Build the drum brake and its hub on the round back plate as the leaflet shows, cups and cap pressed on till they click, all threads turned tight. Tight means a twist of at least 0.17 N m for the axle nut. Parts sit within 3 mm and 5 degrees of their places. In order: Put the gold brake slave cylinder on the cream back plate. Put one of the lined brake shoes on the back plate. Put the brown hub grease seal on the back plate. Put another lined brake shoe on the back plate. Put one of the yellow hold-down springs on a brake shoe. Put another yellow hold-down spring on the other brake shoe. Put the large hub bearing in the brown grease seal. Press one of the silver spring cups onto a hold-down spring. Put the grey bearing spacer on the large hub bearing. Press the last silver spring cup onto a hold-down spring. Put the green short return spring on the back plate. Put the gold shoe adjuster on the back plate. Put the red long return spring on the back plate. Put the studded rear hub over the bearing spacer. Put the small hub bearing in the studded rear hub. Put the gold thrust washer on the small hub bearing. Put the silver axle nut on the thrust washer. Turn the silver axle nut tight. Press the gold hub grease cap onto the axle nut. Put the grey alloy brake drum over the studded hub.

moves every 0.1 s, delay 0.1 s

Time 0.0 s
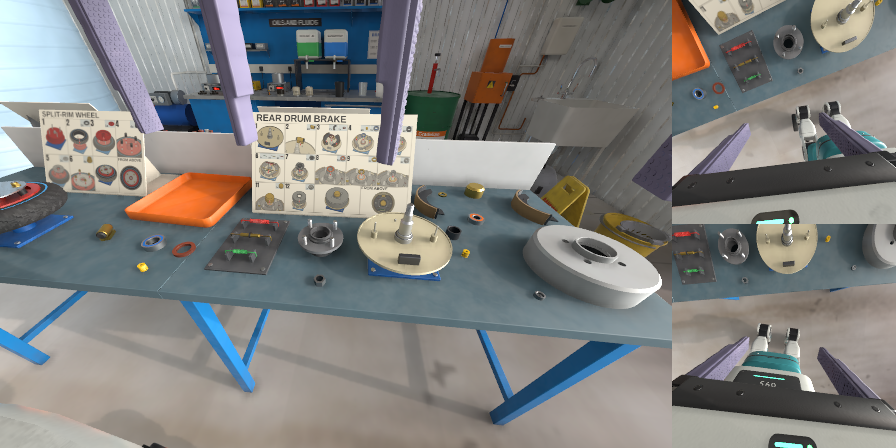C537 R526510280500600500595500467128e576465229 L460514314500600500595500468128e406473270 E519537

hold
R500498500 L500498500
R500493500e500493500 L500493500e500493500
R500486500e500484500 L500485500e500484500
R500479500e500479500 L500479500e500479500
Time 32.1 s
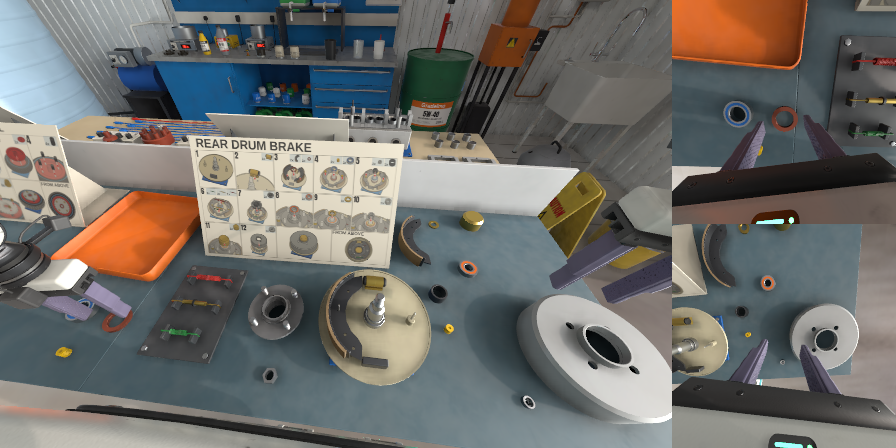C547 R599578290500600504595501470060e637522223 L374620297500600500600500507072e364518231 E506547

R529518495498497499500
R516516497498498498500
R507512499
R502507500
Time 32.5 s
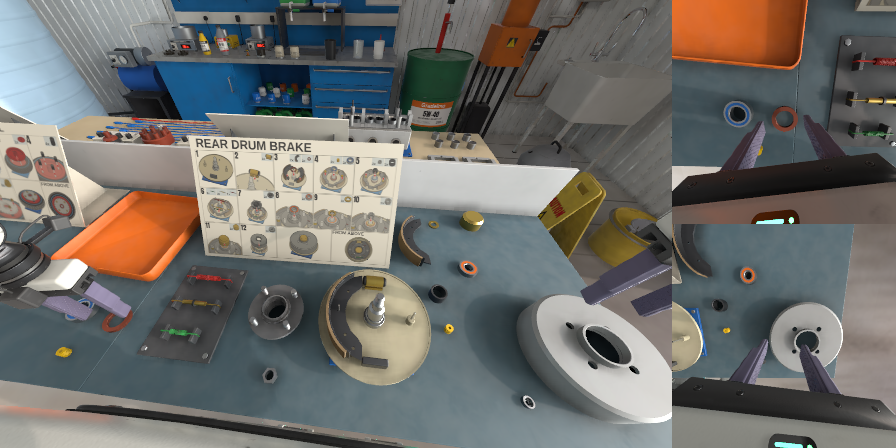C547 R612584287500600501597501475060e638528217 L374620297500600500600500507072e364518231 E506547

hold
R500500500500500500500
hold
hold
L500505500
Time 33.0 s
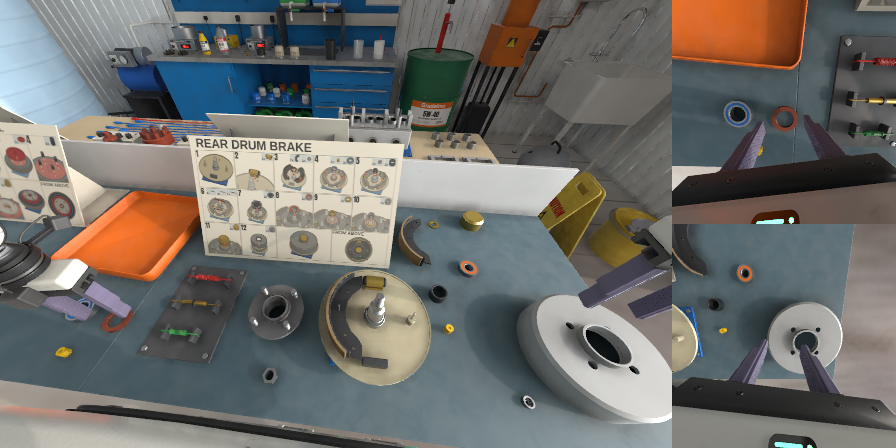C547 R613586287500600500597500475060e638529217 L374620297500600500600500507072e364518231 E506547

L501510500
L501515499
L501517499
L501514500
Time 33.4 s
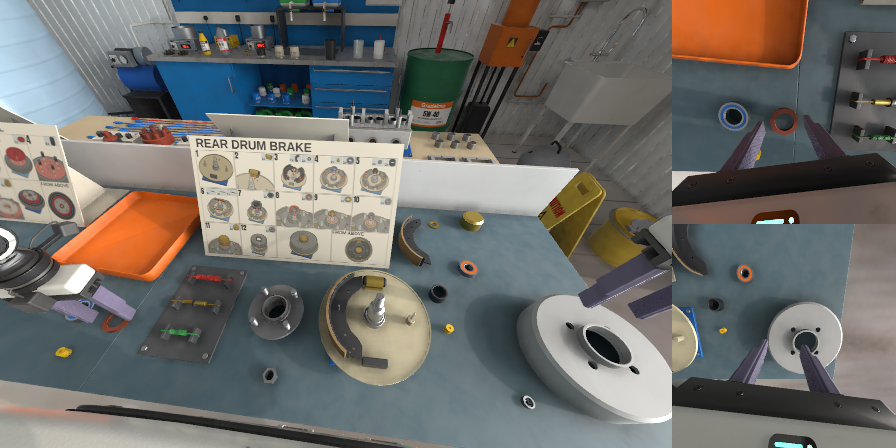C547 R613586287500600500597500475060e638529217 L374625297500600500600500507072e363520233 E506547

L500509501
L499505500
hold
hold
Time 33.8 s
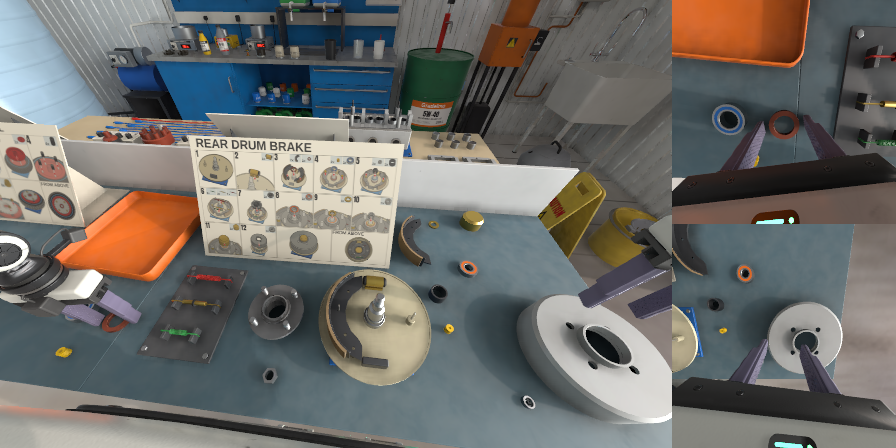C547 R613586287500600500597500475060e638529217 L374629297500600500600500507072e363522234 E506547

L500500500500500500460
L500500500500500500460
L500500500500500500460
L500500500500500500460
L500500500500500500460
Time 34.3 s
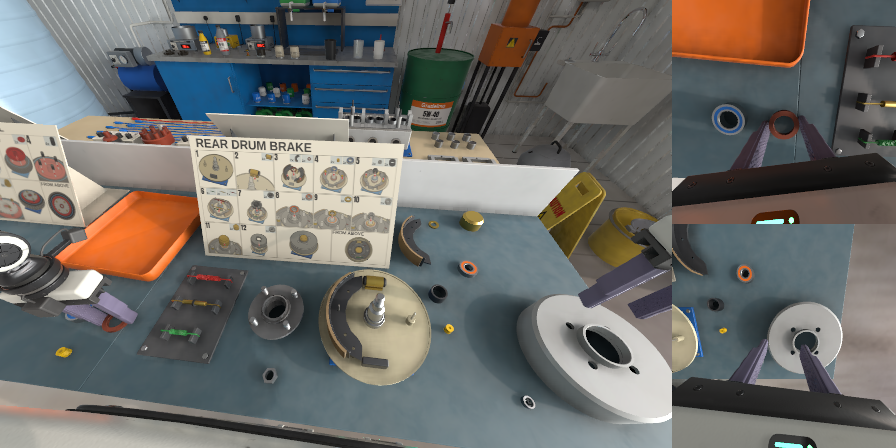C547 R613586287500600500597500475060e638529217 L374629297500600500600500507054e363522234 E506547

L500500500500500500490
L500499500500500500490
L501493500500500500490
L502486500
L505476500
L511468500
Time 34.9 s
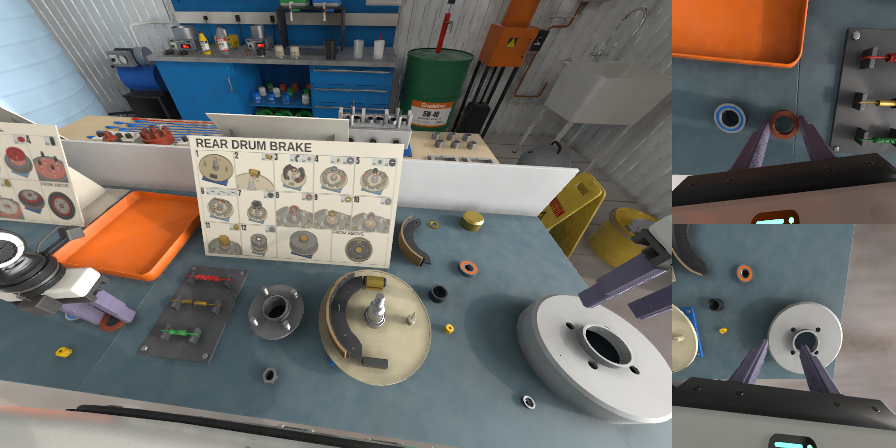C547 R613586287500600500597500475060e638529217 L374626297500600500600500507054e363520233 E506547

L522464499
L534464499
L541467499
L545472499
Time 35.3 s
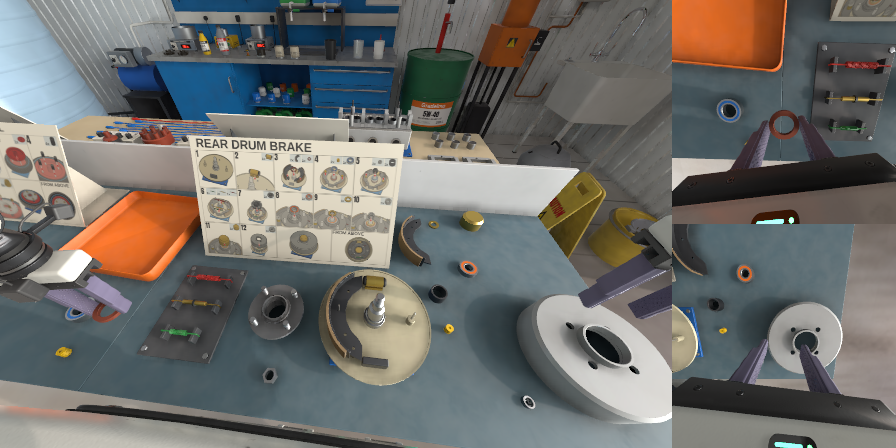C547 R613586287500600500597500475060e638529217 L384611297500600500600500507054e364516229 E506547

L549477499
L550480499
L551483499
L551485499
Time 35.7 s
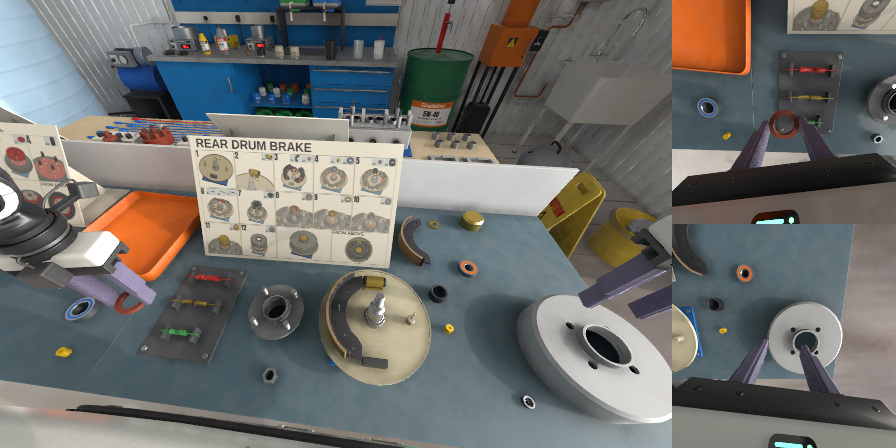C547 R613586287500600500597500475060e638529217 L405600296499600500600501507054e363521234 E506547

L551486499
L552487499e515545553
L553489499
L554490499e531527560
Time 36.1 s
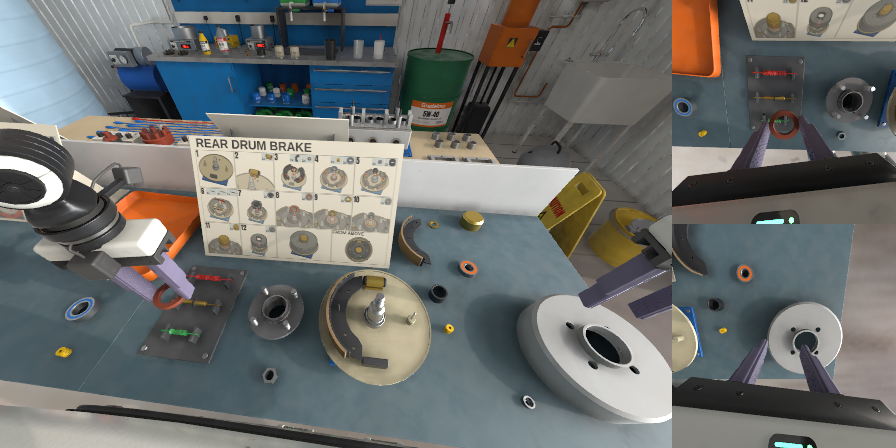C547 R613586287500600500597500475060e638529217 L427593296500600500600500507054e367540254 E506547

L554491499e535512557
L554490499e537496554
L554491498e538485549
L553491498e539478543
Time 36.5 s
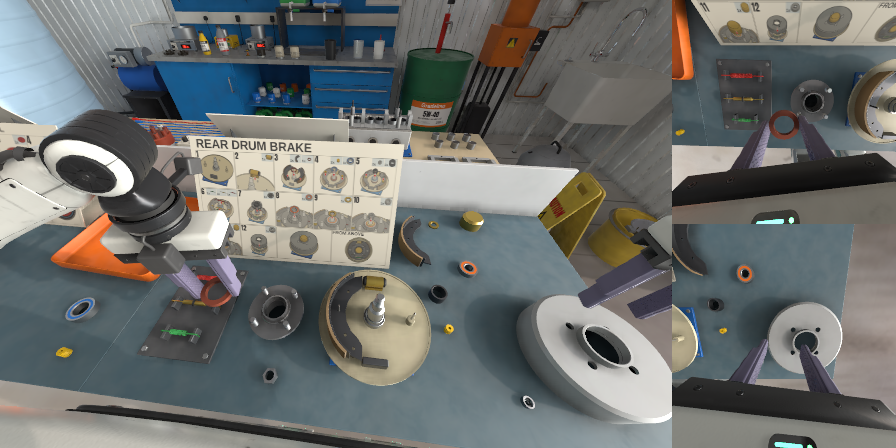C547 R613586287500600500597500475060e638529217 L451589295499600500600501507054e382547280 E506547

R500500500 L553491498e543472538
L554491498e545468533
Re501501500 L554491498e545465527
L554491499e549475522
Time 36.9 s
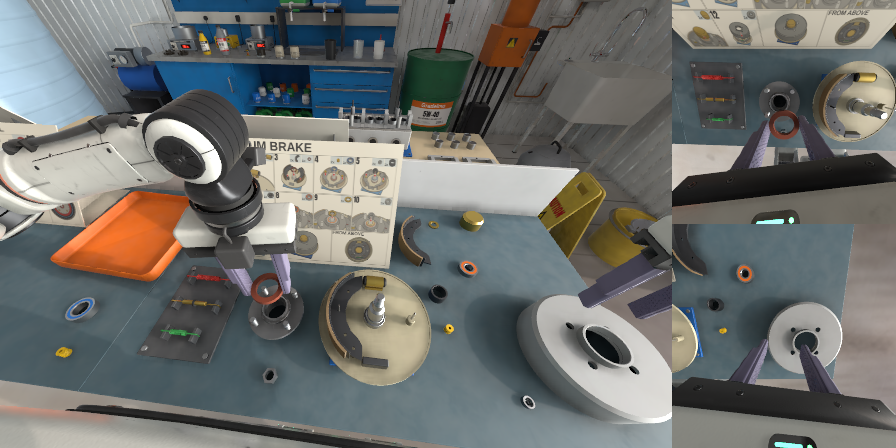C547 R613586287500600500597500475060e638529217 L474585294499600500600501507054e402534298 E506547

L554492499e551486518
L554493499
L554496499
L554500499
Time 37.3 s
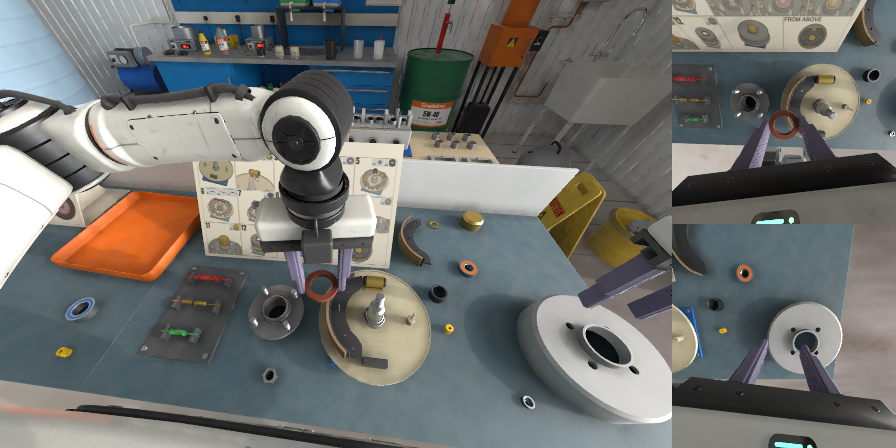C547 R613586287500600500597500475060e638529217 L497581294499600500600501507054e425526306 E506547

L550511499
L543521499
L525530500
L509532500
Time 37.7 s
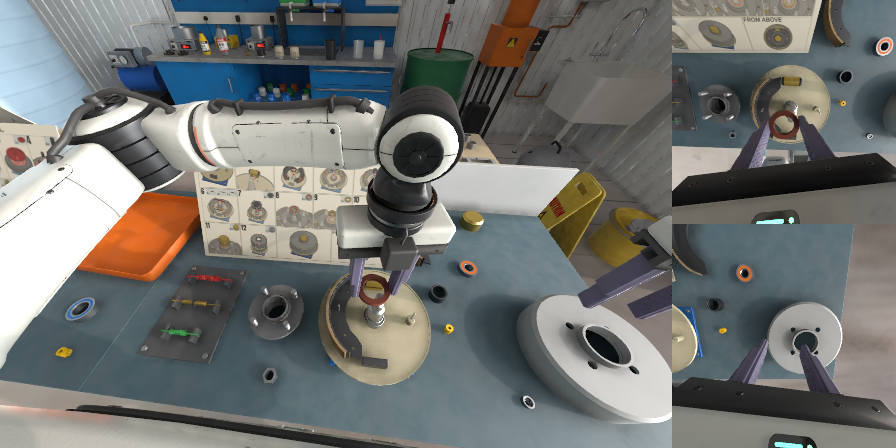C547 R613586287500600500597500475060e638529217 L518586293498600500600502507054e446527308 E506547

L501526500
L500517500
L500508500
L500503500
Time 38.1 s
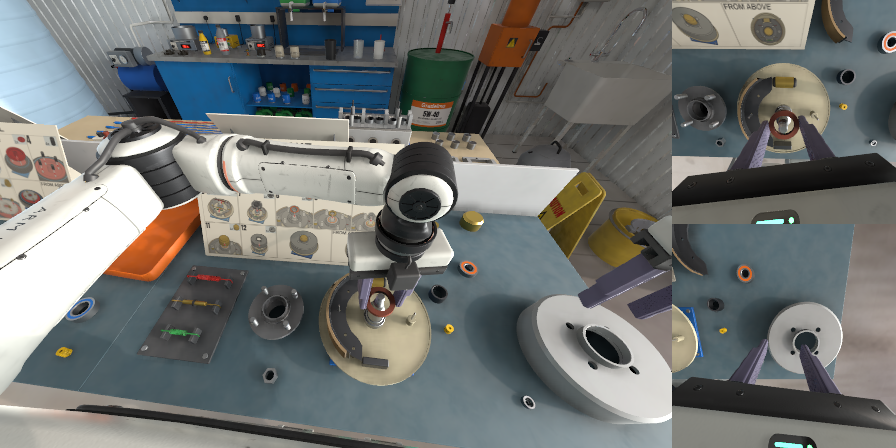C547 R613586287500600500597500475060e638529217 L521597293500600500600500507054e447533308 E506547

hold
hold
L500500500
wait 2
L499501500
L499502500
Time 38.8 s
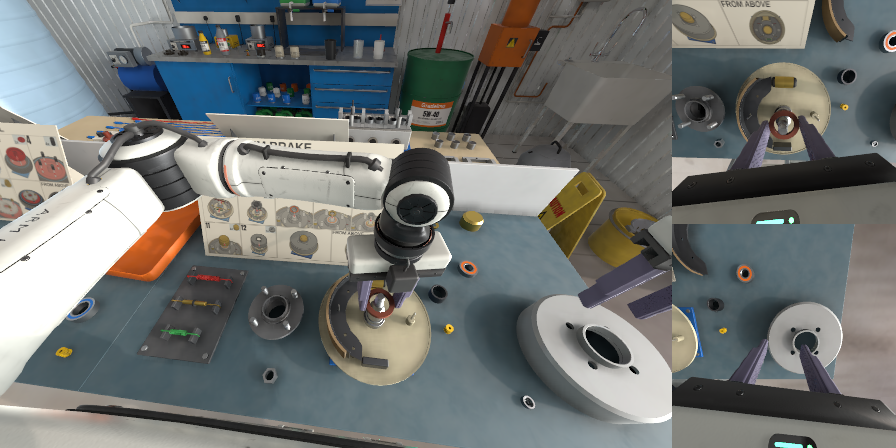C547 R613586287500600500597500475060e638529217 L521598293500600500600500507054e447534308 E506547

L499504500
L500505500
L500505500
L500505500
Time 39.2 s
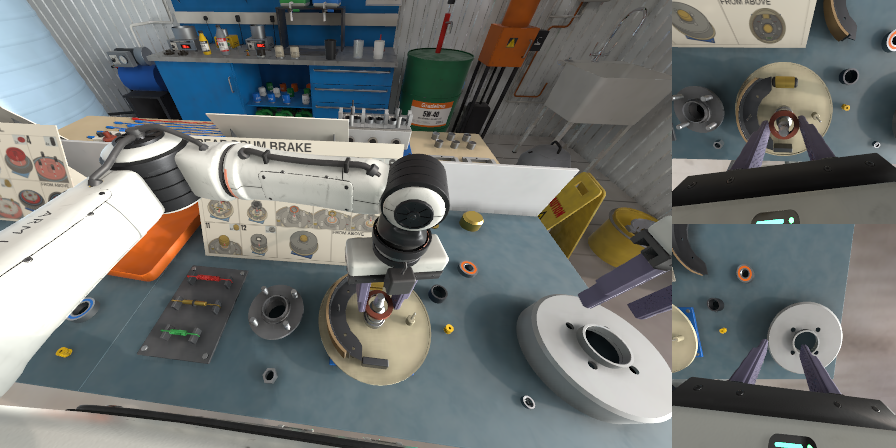C547 R613586287500600500597500475060e638529217 L521600293500600500600500507054e447535308 E506547

L500505500
L500506500
L500506500
L500505500
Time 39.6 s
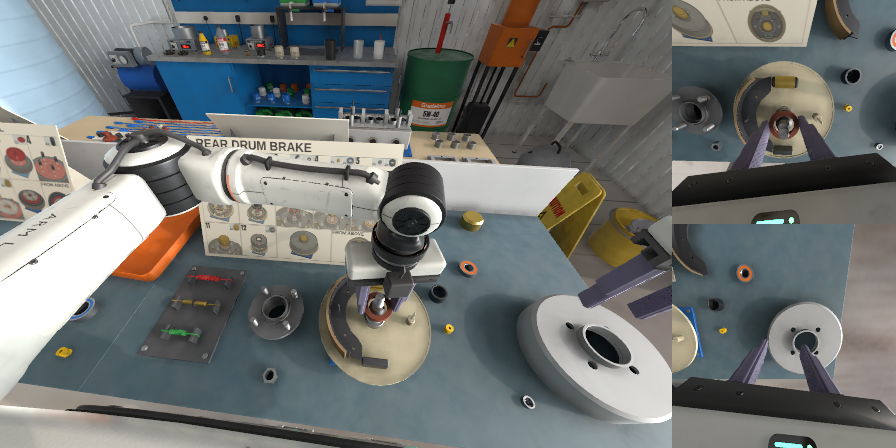C547 R613586287500600500597500475060e638529217 L520602293500600500600500507054e447536308 E506547

L500505500
L500505500
L500505501
L500505501
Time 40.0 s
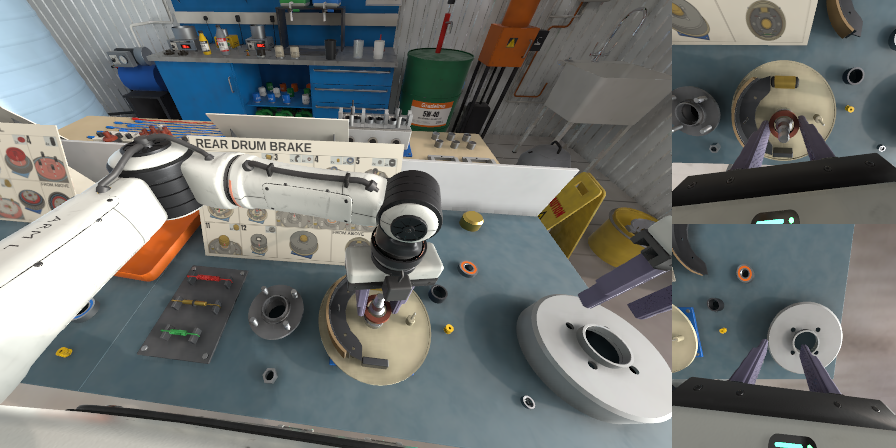C547 R613586287500600500597500475060e638529217 L521604293500600500600500507054e447538308 E506547

L500505500
L500506499
L500506499e500500500
L500505500e500499500
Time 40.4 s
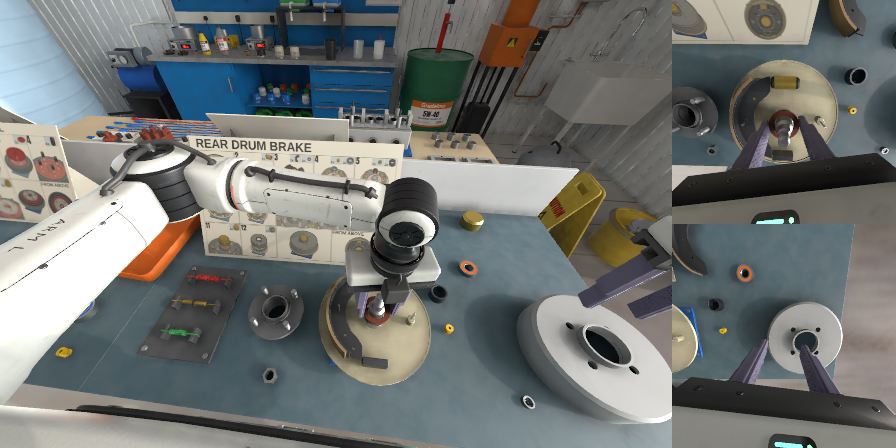C547 R613586287500600500597500475060e638529217 L520607293500600500600500507054e447539308 E506547

L500504500
L500505500
L500506500
L500506500
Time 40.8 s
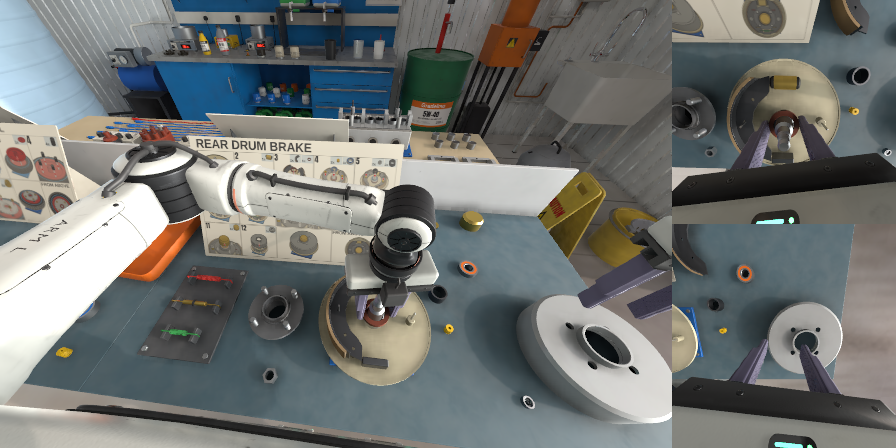C547 R613586287500600500597500475060e638529217 L521609293500600500600500507054e447539307 E506547

L500505500
L500505500
L500505500
L500505500
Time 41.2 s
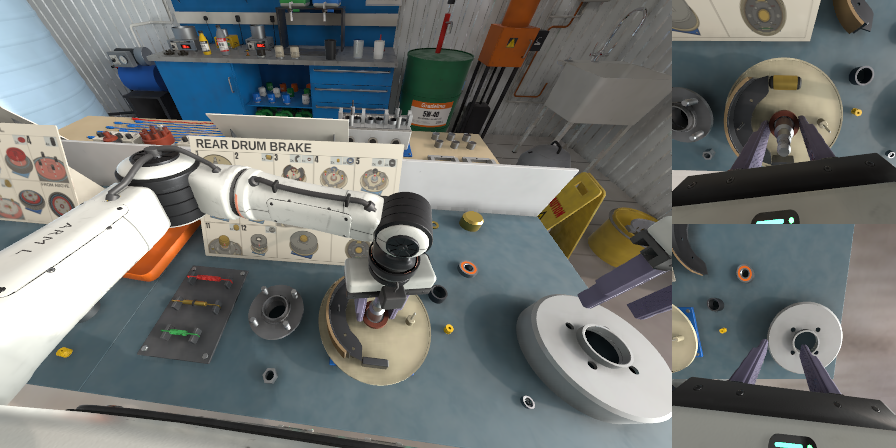C547 R613586287500600500597500475060e638529217 L520612293500600500600500507054e447541307 E506547

L500505500
L500506500
L500507500
hold
L500500501
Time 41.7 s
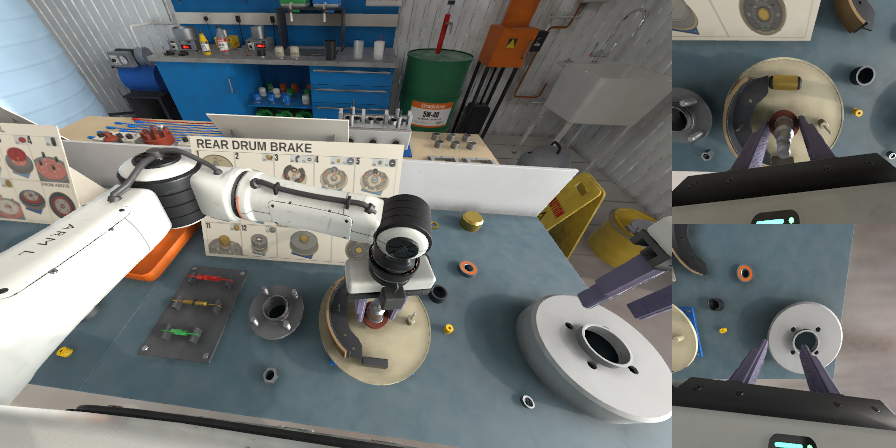C547 R613586287500600500597500475060e638529217 L521612294500600500600500507054e447541307 E506547

L500500500
hold
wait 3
L500500500500500500510
hold
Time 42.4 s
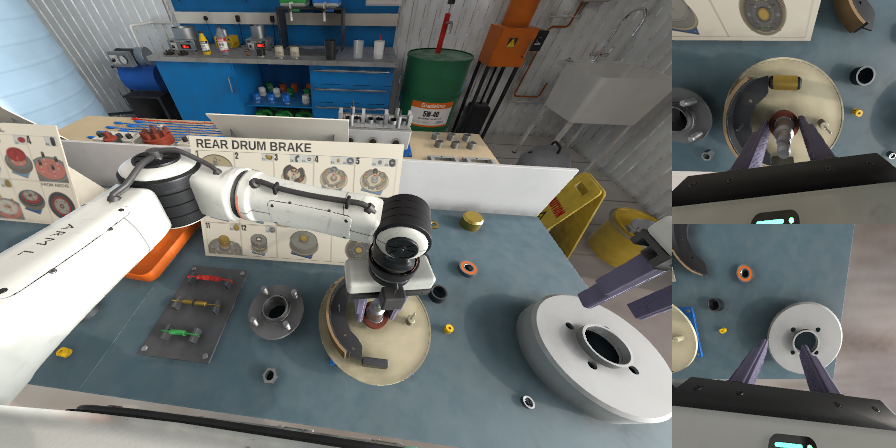C547 R613586287500600500597500475060e638529217 L520612293500600500600500507054e447541307 E506547

hold
hold
R500500500500500500466
R497501503500499500500 L500496500
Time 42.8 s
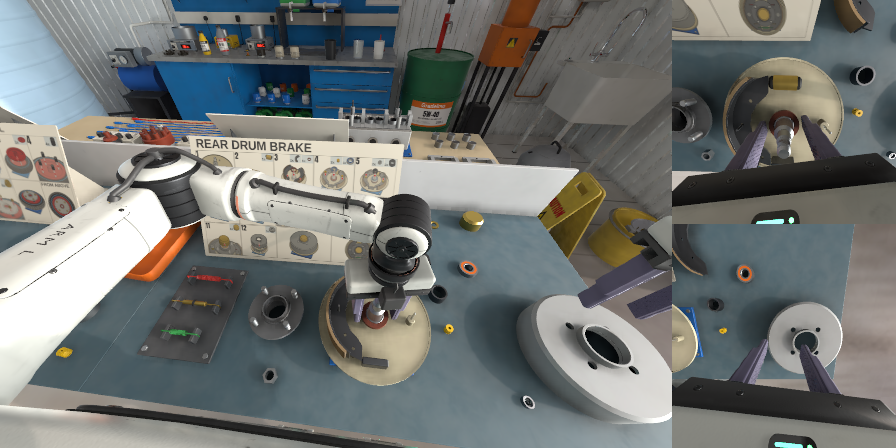C547 R613586287500600500597500475060e638529217 L520612293500600500600500507064e447541307 E506547

R492502508501498500500 L500489500
R484503515502497500500 L500478500
R477505522503495499500 L500469500500500500468
R470506529504493499500 L497460500
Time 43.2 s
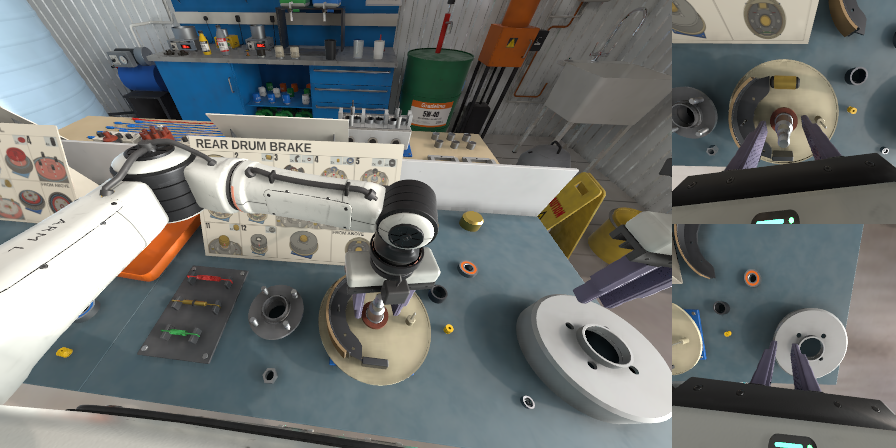C547 R608587292501600502598500479026e637527221 L520605293500600500600500507064e446539308 E506547

R464507534504491500500 L493452500
R461507537505491500500 L485451499
R461508538506491500500e486482541 L476454498
R461507537506491500500 L467461498e470473498
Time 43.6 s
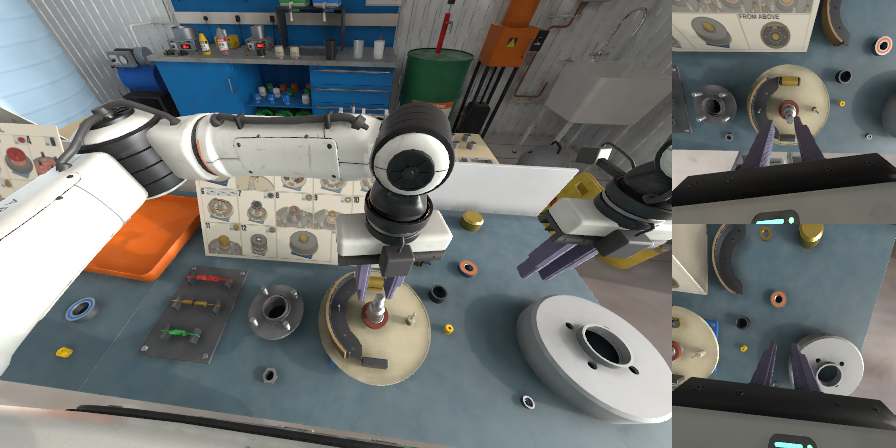C547 R592591307501600508600499492026e634519237 L516585293500600500600500507032e444529308 E506547

R460507537505491500500 L459469497e461468494
R460508538505491501500 L453477496
R460508539506491501500 L449483495
R461509538506491501500 L448489495
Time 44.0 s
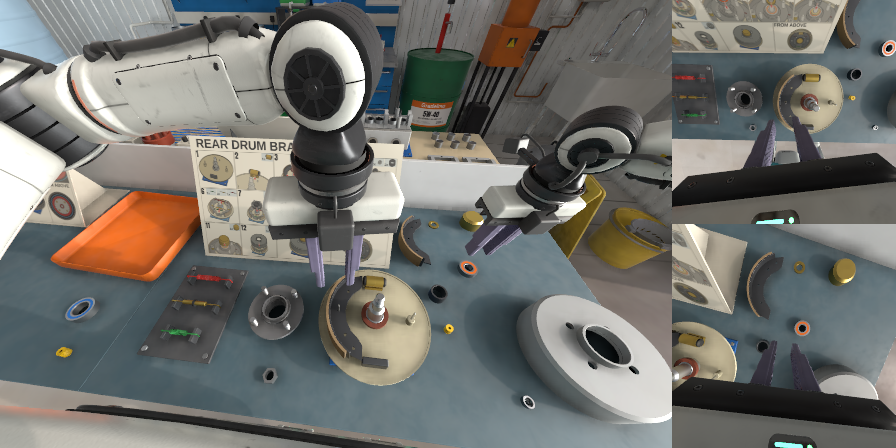C547 R575594323500599515600500505026e625514256 L497572292501600500600499507032e427518306 E506547

R461511537506490501500 L447494496
R462515537506490501500e473504532 L446498496
R463518536506491501500 L446500495e450513475
R470521530505492501500 L446503495
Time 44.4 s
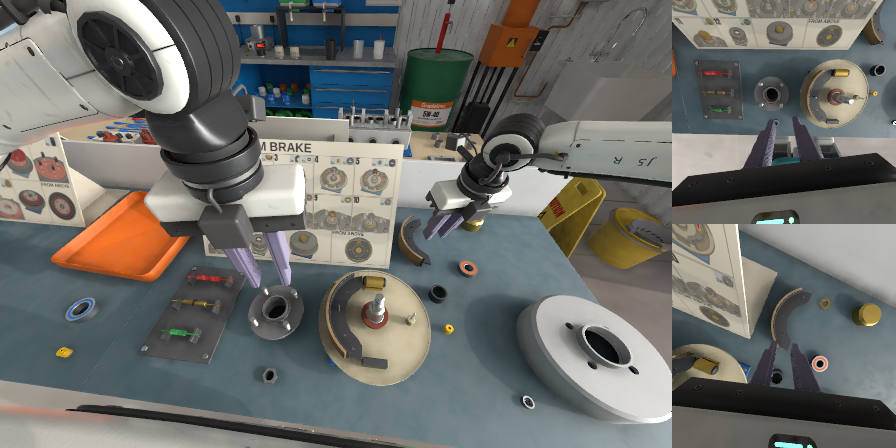C547 R557601339496598522598500520026e613515271 L474569290501600500600499507032e404520298 E506547

R478524522504493502500 L446505495
R488521513503496501500 L446506495500499501500
R496515505503498501500 L446507495
R500509501 L447509495
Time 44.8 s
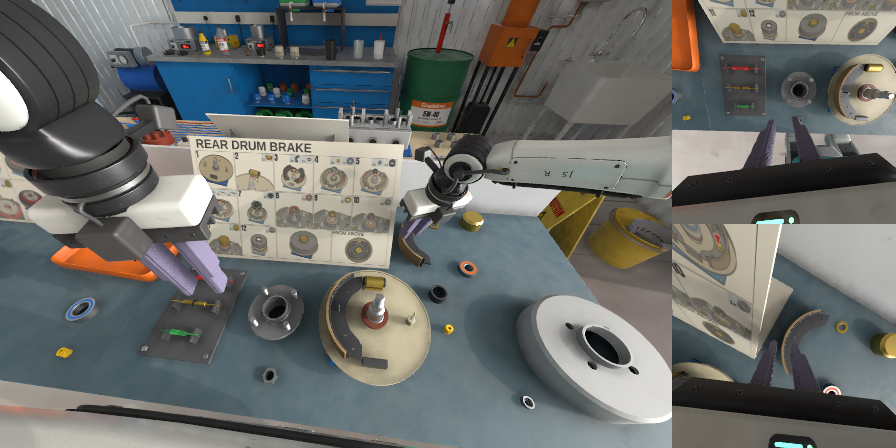C547 R549610347493596525596500528026e605521280 L451571288501600501600499508032e381526281 E506547

R501505500 L448510496
L447510496
L447510496
L448511495
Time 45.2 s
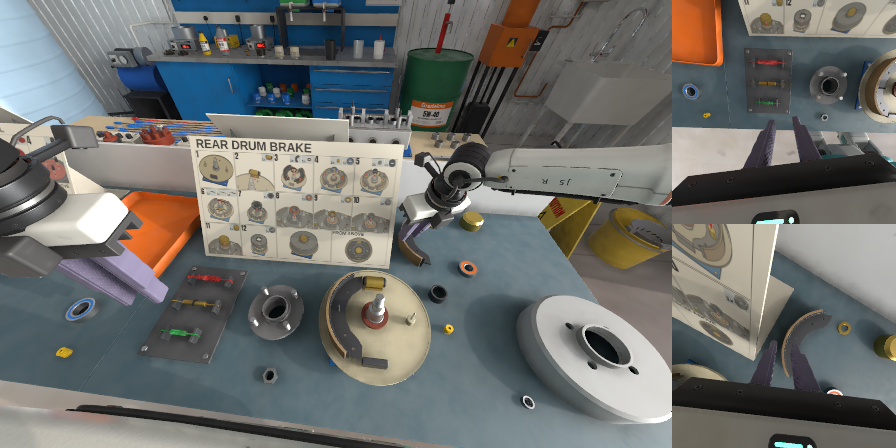C547 R549612347492596527596500528026e606522280 L428575286501600500600499508032e366530253 E506547

L448512496
L448514496e500499447
L449515496e503501453
L450516496
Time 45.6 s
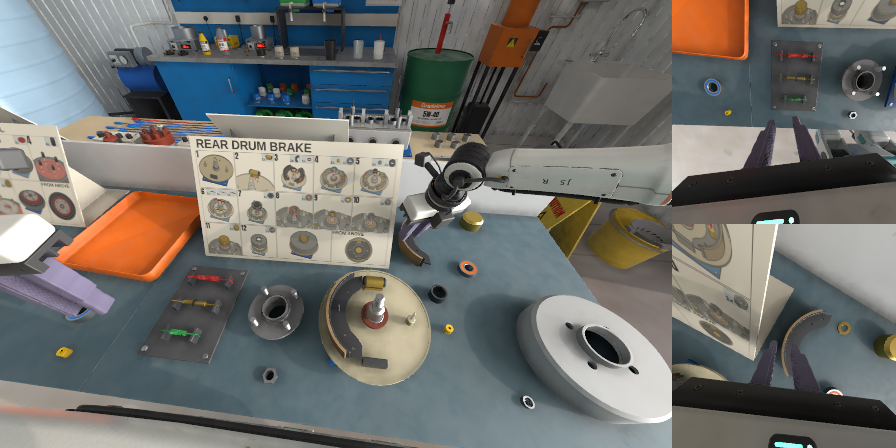C547 R549612347492596527596500528026e606522280 L405581284501600500600499508032e363529225 E506547

L450517496
L450519496
L451522496e506498481
L453525497e504502487
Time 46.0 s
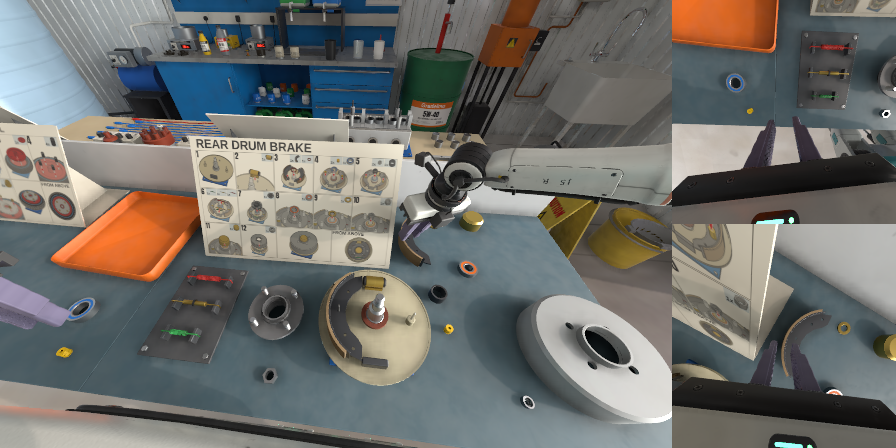C547 R549612347492596527596500528026e606522280 L382589282501600500600499508032e365528210 E506547

L456528497
L460534497
L465539498
L475539500
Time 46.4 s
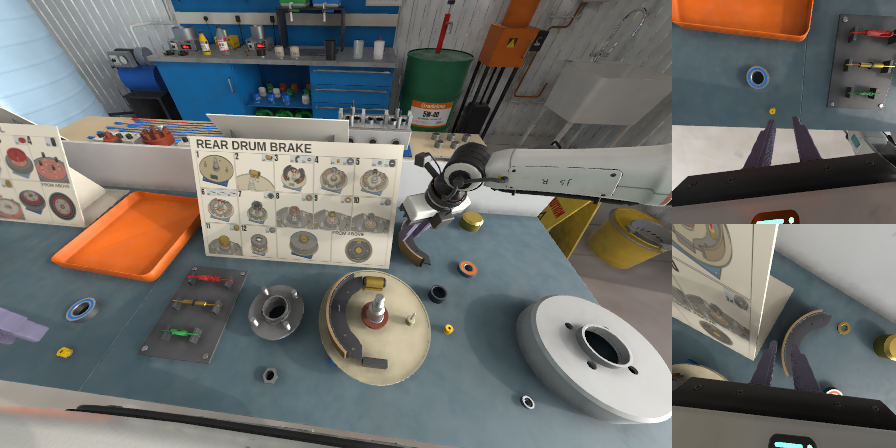C547 R549612347492596527596500528026e606522280 L364603280501600500600499508032e367528205 E506547

L485536500
L494527501
L498518501e499503503
L500510501e499505503
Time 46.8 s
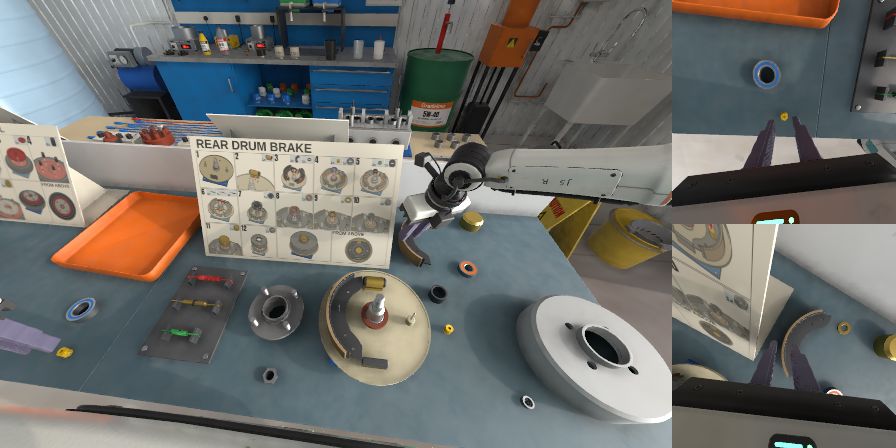C547 R549612347492596527596500528026e606522280 L358617280501600500600499508032e366528208 E506547

L501504500
L501501500
hold
hold
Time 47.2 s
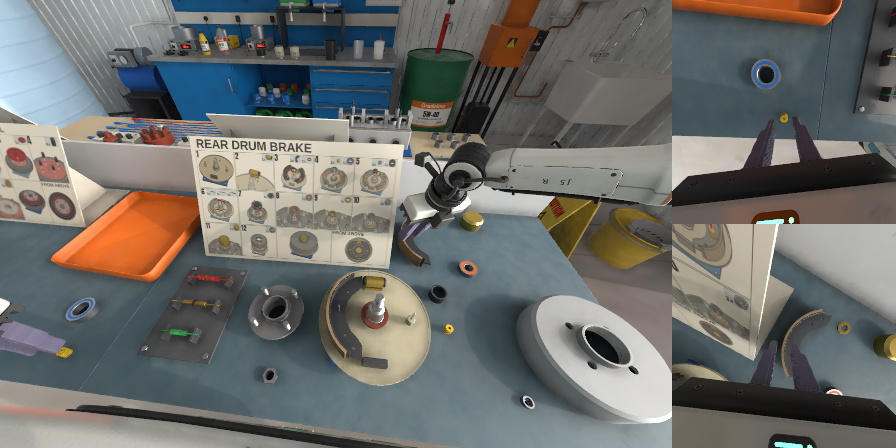C547 R549612347492596527596500528026e606522280 L358619280500600500600500508032e366529208 E506547

R501505501
R501512501
R500519501
R500522501499500499500
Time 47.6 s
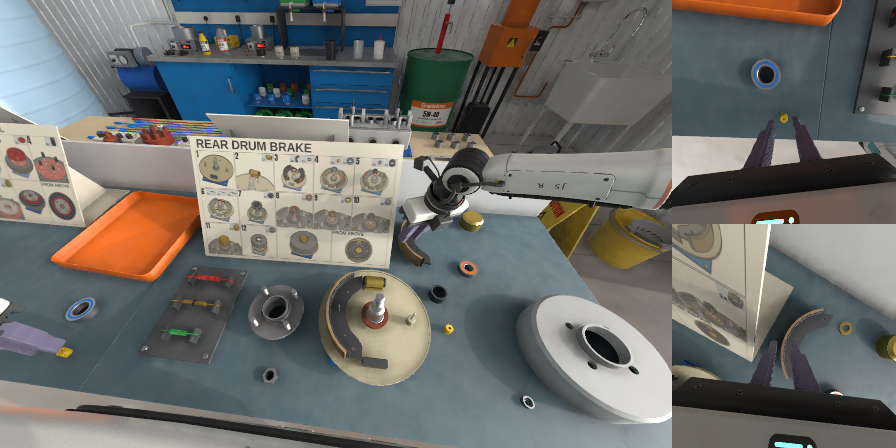C547 R549615347492596527596500528026e605523280 L358619280500600500600500508032e366529208 E506547

R500518500
R500512500
R501506500
R500503500
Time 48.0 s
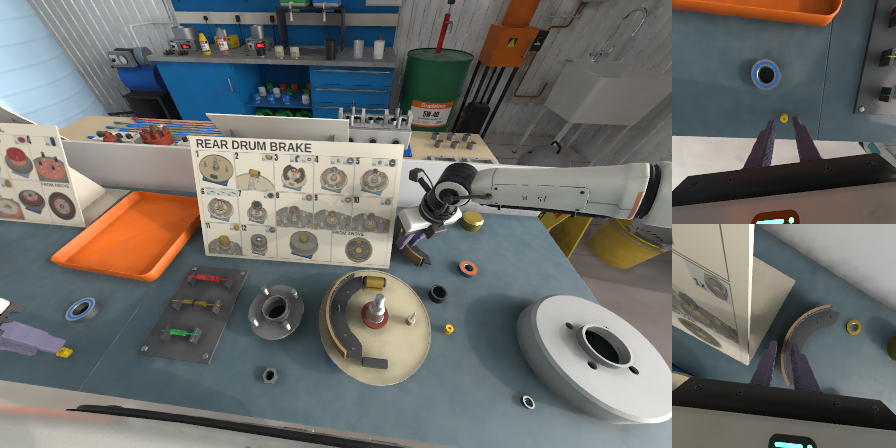C547 R549622348493596526596500528026e604527282 L358619280500600500600500508032e366529208 E506547

hold
hold
R500500500500500500474
hold
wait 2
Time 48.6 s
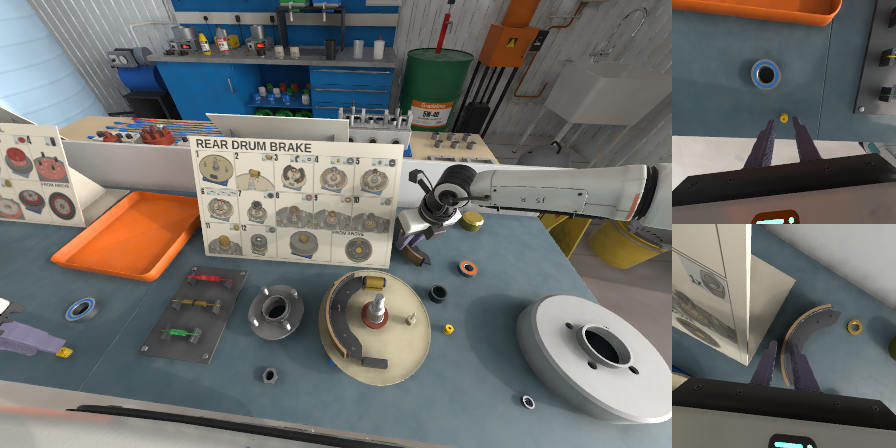C547 R549623348493596526596500528026e603528282 L358619280500600500600500508032e366529208 E506547

hold
hold
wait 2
R500495500
R500491500500502500500
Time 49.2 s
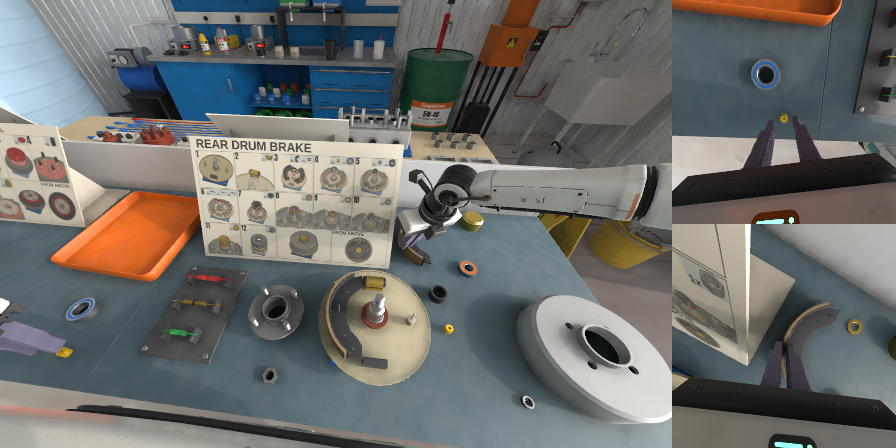C547 R549623348493596526596500528009e603528282 L358619280500600500600500508032e366529208 E506547

R500488501501507500500
R500489500501511500500
R501487499501514500500e497489501
R501486499501517500500e495487502
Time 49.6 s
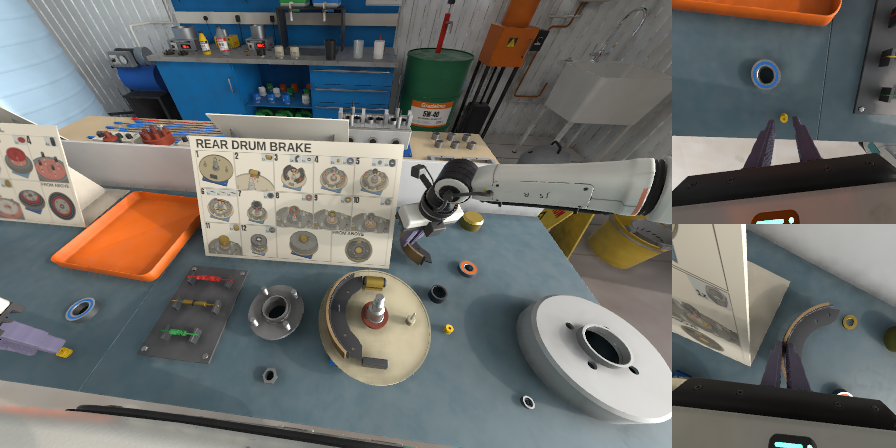C547 R550619347495596526598500519009e603526282 L358618280500600500600500508032e366529208 E506547

R501486498501518500500
R501487496501518499500
R501488495501518500500
R501488494500518500500
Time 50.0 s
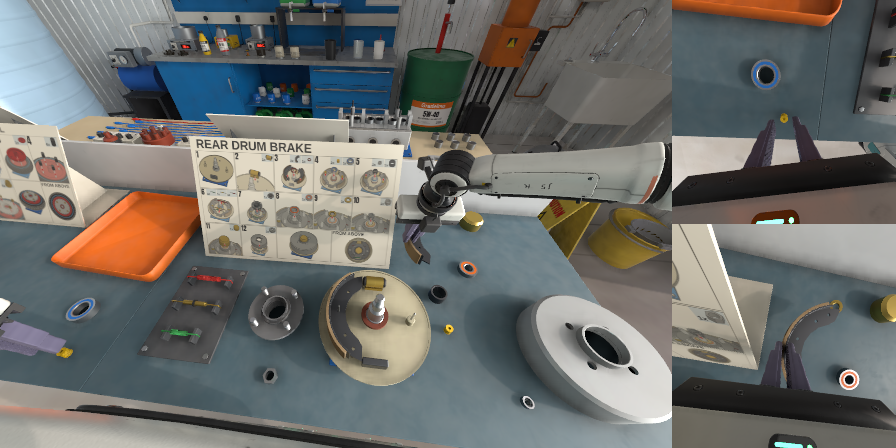C547 R550614346503596527600500492009e601521282 L358619280500600500600500508032e366529208 E506547

R500489493500518500500
R500489493500518500500
R500489492500518499500
R500490492500518499500
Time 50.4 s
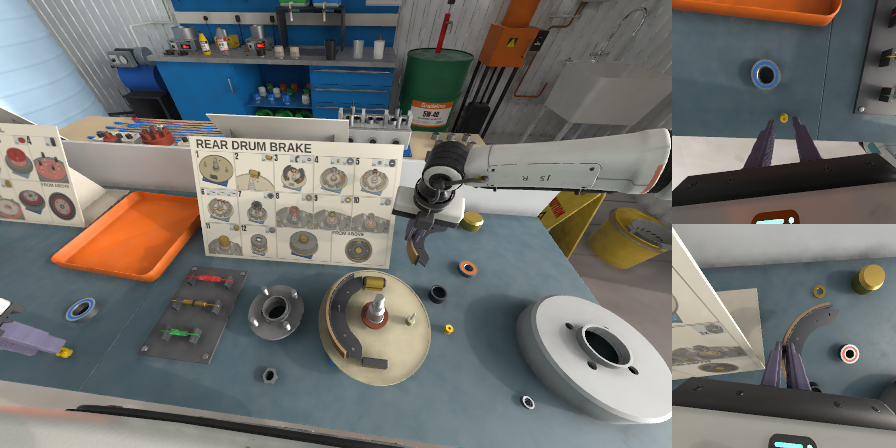C547 R550610343510596525593500464009e600518283 L358619280500600500600500508032e366529208 E506547

R500491491501518500500
R500491490501518500500
R500491490500518500500
R499492489500517499500e492492502
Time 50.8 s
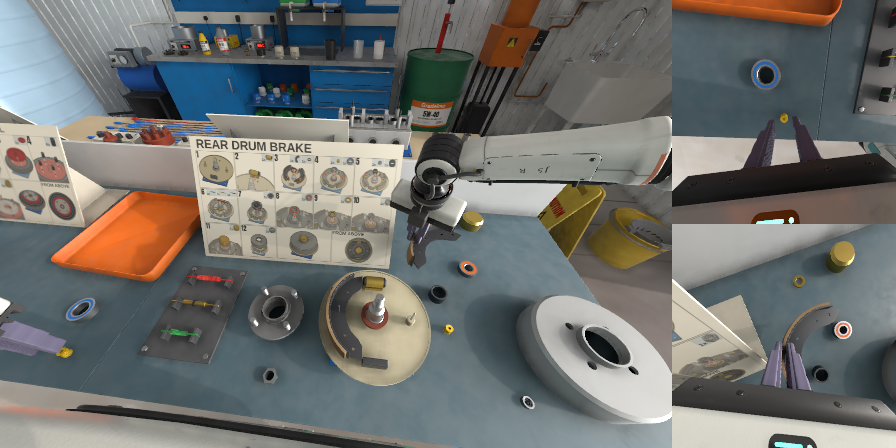C547 R550606339516596522580500439009e597516284 L358619280500600500600500508032e366529208 E506547

R499493489500517499500e492492502
R499493489500518500500e493494502
R500492489500518500500
R500493488500518499500
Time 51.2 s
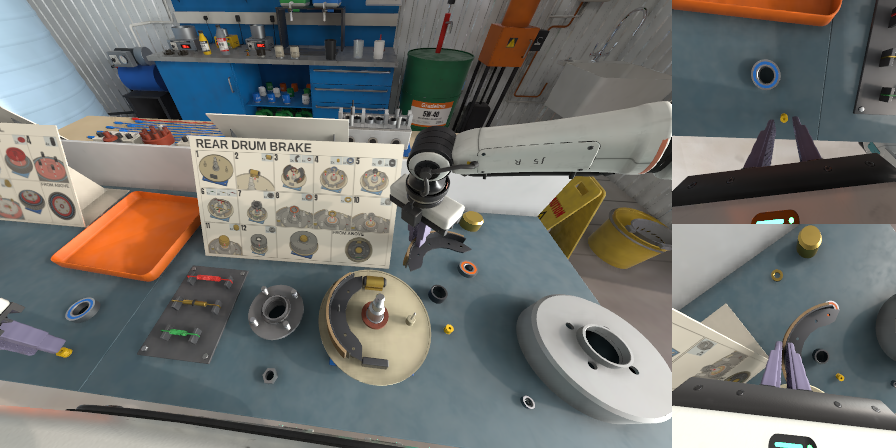C547 R550603335522596516560500420009e595513284 L358618280500600500600500508032e366529208 E506547

R499494488500518499500
R498494488500518500500
R499494488500518500500
R499494489500517499500
